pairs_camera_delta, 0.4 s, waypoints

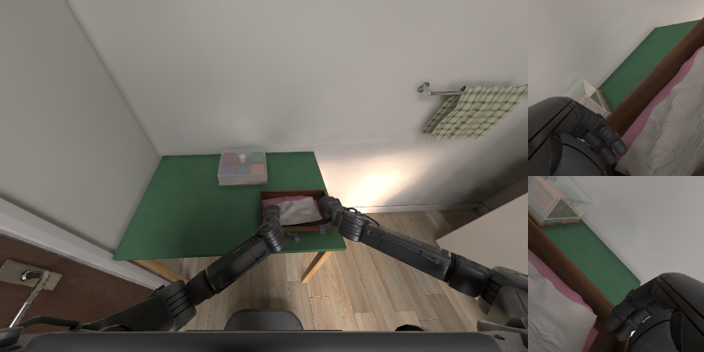R 233 137 707, 0 44 90, -12 -89 44, 26, tips 13 20 105, 18 59 105, 3 59 106, -10 59 102, -23 61 92. L 40 168 713, -1 44 90, -6 90 -44, 26, tips 13 -20 105, 18 -58 105, 4 -59 105, -10 -59 102, -23 -61 92. Base. Head 0 49. Camera 720, 0 -66 -75

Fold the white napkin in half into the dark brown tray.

R: position x=+14 y=-19 z=-71 rotation rx=-0.1 ry=-0.1 rz=-0.1 thumb thumb_x=+0 thumb_y=+0 thumb_z=+0 index index_x=+0 index_y=+0 index_z=+0 middle middle_x=+0 middle_y=+0 middle_z=+0 ring ring_x=+0 ring_y=-1 ring_z=+0 little little_x=+0 little_y=+0 little_z=+0 | L: position x=-85 y=-29 z=-54 rotation rx=-0.1 ry=-0.1 rz=+0.1 grip=-1 thumb thumb_x=+0 thumb_y=+0 thumb_z=+0 index index_x=+0 index_y=+0 index_z=+0 middle middle_x=+0 middle_y=+0 middle_z=+0 ring ring_x=+0 ring_y=+1 ring_z=+1 little little_x=+0 little_y=+0 little_z=+0 | base forward=+0 left=+0 turn_left=+0.0
